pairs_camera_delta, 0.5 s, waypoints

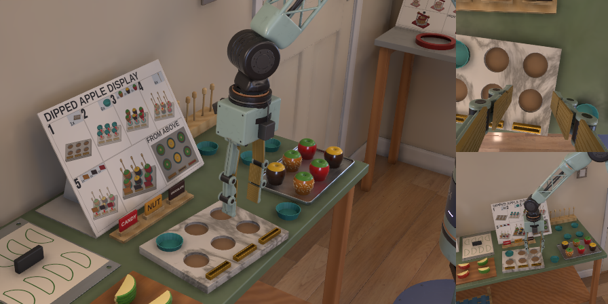R 31 103 1592, -6 89 45, 66 -31 69, 73. Base. Camera 918, 3 -88 -47

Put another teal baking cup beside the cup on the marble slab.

position x=+111 y=-16 z=+67 rotation rx=+0.8 ry=+0.6 rz=-1.2 | base forward=+0 left=+0 turn_left=+0.0
